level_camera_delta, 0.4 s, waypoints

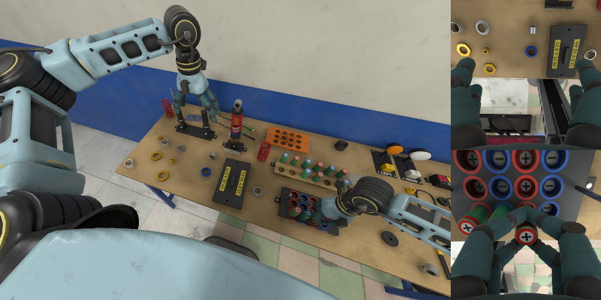R 338 568 118, 0 100 0, 94 0 -34, 0, tips 19 -5 131, 19 7 131, -19 6 131, -19 -5 131. L -93 331 398, 0 100 0, 95 0 -32, 112, tips 19 66 131, 19 -66 131, -19 -66 131, -19 66 131. Base. Camera 1447, 0 81 58, 100 0 0

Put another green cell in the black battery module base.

R500512500t500510495i500484492m500483492r500517491 L500500500500500500500 B500500500
